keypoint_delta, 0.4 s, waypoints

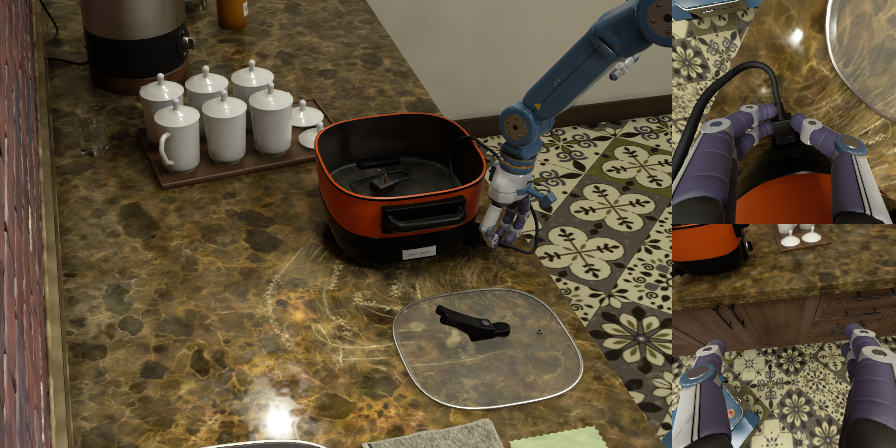R 540 995 2070, -78 61 -16, -19 1 98, 126, tips 0 -75 146, 12 74 147, -12 74 147. L 282 1109 1593, -12 99 0, -68 -8 -73, 15, tips 0 15 144, 12 -15 144, -12 -17 146. Camera 1158, 0 56 83, 100 0 0

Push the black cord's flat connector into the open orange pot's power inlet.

R500500500500500501500500501 L496500504508500510489498489t500472485i500521490m500533482
